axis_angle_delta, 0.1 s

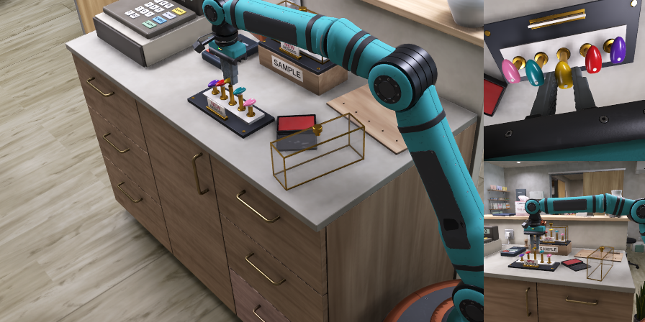R 732 488 967, 2 1 -100, 86 51 2, 21. Base. Camera -875 661 1971, 77 -8 -63, -19 -98 -10

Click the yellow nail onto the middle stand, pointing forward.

position: -0.1 0.2 0.3; rotation: -0.65 0.75 0.08 1.0; gripper: 0.0
base: 0.0 0.0 0.0
